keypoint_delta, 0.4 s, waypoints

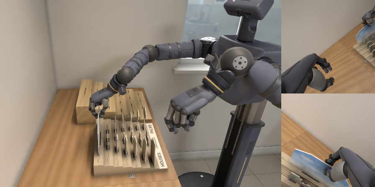R -162 533 829, -8 100 -1, -98 -8 -16, 0, tips 15 38 124, 24 53 125, 6 53 125, -10 42 56, -22 42 51. L 132 346 496, 0 100 0, 99 0 15, 19, tips 15 -30 124, 24 -64 125, 7 -64 125, -10 -40 66, -21 -39 60. Base. Camera 1549, 2 45 89, 100 -6 0

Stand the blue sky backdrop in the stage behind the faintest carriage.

R498473502521500502486498497t500492500i500511500m500511500r500498502l501498502 L500500500t500500500i500501500m500500500l499500500 B500500500
